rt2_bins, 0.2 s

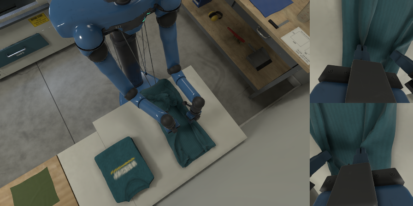R 607 -14 39, 25 21 -94, 0 -98 -22, 2. L 613 114 40, 26 -22 -94, 0 -97 23, 3. Base. Camera 685 -229 1243, -26 16 -95, 52 85 0

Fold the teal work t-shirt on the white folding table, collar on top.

0 128 129 122 128 128 128 254 128 126 122 128 128 128 255 128 128 128
